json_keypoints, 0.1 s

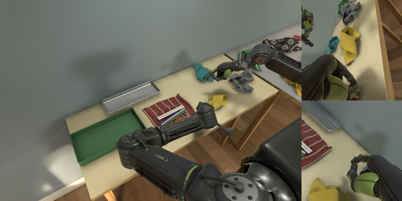R 466 -228 910, -4 14 -99, 97 26 -1, 0, tips 33 78 95, 29 110 121, 5 40 64, -10 38 59, -22 37 55. L 395 -75 805, 31 1 -95, -45 88 -14, 0, tips 16 -39 123, 17 -53 124, 7 -45 63, -10 -43 56, -22 -42 51. Base. Camera 53 390 1515, 59 -32 -74, -50 -87 -2
{"right": {"points": [470.8, -244.6, 1028.3, 456.1, -230.8, 909.6, 475.4, -225.7, 909.5], "thumb": [32.7, 77.7, 94.7], "index": [28.7, 110.0, 121.2], "middle": [5.4, 40.0, 64.1], "ring": [-10.0, 37.5, 58.5], "little": [-22.2, 37.0, 54.6]}, "left": {"points": [357.6, -75.7, 919.3, 390.3, -65.9, 803.8, 399.2, -83.6, 806.6], "thumb": [15.7, -39.0, 123.4], "index": [16.6, -52.8, 124.1], "middle": [6.8, -45.2, 62.7], "ring": [-10.4, -42.5, 56.0], "little": [-22.0, -41.6, 50.7]}, "base": [0.0, 0.0, 0.000]}

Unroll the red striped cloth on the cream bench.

{"right": {"points": [471.0, -244.5, 1028.3, 456.2, -230.8, 909.6, 475.5, -225.6, 909.5], "thumb": [32.7, 77.6, 94.7], "index": [28.8, 110.3, 121.2], "middle": [5.3, 40.0, 64.0], "ring": [-10.2, 37.5, 59.1], "little": [-22.1, 37.4, 54.6]}, "left": {"points": [350.1, -76.4, 917.1, 385.4, -66.5, 802.4, 394.2, -84.2, 805.3], "thumb": [16.4, -47.7, 120.4], "index": [17.6, -44.9, 121.1], "ring": [-10.6, -42.7, 55.8], "little": [-21.6, -41.6, 50.6]}, "base": [0.0, 0.1, 0.000]}
